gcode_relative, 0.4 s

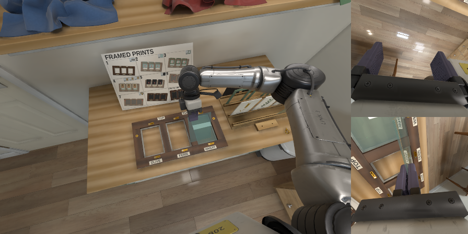R 410 -170 995, -50 2 -87, -86 12 50, 1. L 220 380 1282, 0 0 -100, 0 -100 0, 94. Base. Head -20 66. Camera 216 -20 1521, 38 -14 -91, -34 -94 0

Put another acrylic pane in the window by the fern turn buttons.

T1 G91 G1 X17.9 Y80.2 Z-15.1 A-0.1 B8.3 C-0.5 S0.3
